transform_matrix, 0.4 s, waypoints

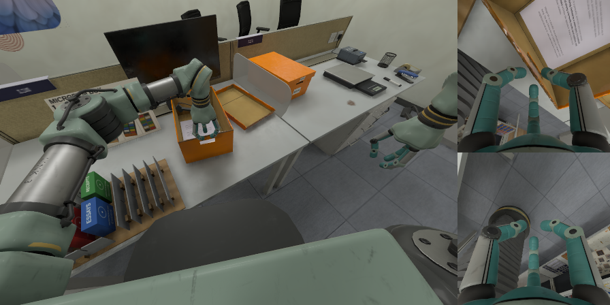R 291 -545 230, -2 1 -100, -86 -50 1, 27, tips 0 -22 147, 19 11 147, -19 11 147. L 558 -1 169, 0 0 -100, 99 14 0, 29, tips 0 23 147, 20 -11 147, -20 -11 147. Base. Head -10 52. Camera 99 -16 624, 60 -10 -79, -17 -98 0
right matrix: 0.502 -0.865 -0.021 0.291 -0.865 -0.502 0.013 -0.545 -0.021 0.012 -1.000 0.230; gripper: 0.027; thumb: 0.000 -0.022 0.147; index: 0.019 0.011 0.147; middle: -0.019 0.011 0.147
left matrix: -0.139 0.990 0.003 0.558 0.990 0.139 0.003 -0.001 0.002 0.004 -1.000 0.169; gripper: 0.029; thumb: 0.000 0.023 0.147; index: 0.020 -0.011 0.147; middle: -0.020 -0.011 0.147
base: 0.000 0.000 0.000
head: -0.174 0.908

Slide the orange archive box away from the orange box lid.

right matrix: 0.501 -0.865 -0.021 0.291 -0.865 -0.502 0.013 -0.545 -0.021 0.012 -1.000 0.230; gripper: 0.028
left matrix: -0.139 0.990 0.004 0.558 0.990 0.139 0.003 -0.001 0.002 0.005 -1.000 0.152; gripper: 0.030; thumb: 0.000 0.023 0.146; middle: -0.020 -0.011 0.146
